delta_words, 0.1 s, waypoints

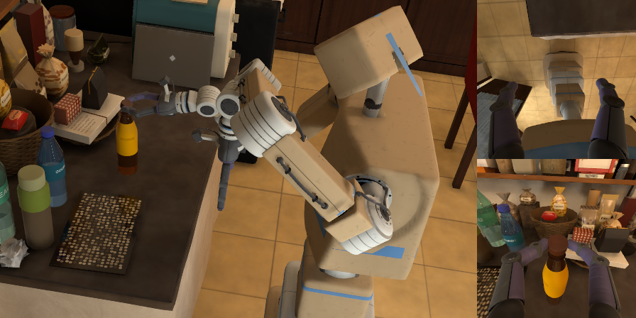R -220 1047 1540, -97 22 12, 12 0 99, 26, tips 0 -20 146, 0 23 147. L 61 978 1144, 0 100 0, 13 0 99, 126, tips 0 75 146, 0 -74 147. Camera 1292, 6 62 78, 100 -9 0

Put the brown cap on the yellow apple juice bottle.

R left 2 down 1 tipnear 1 tipright 5 close 15t500523489i500463482 L right 0 tipaway 0
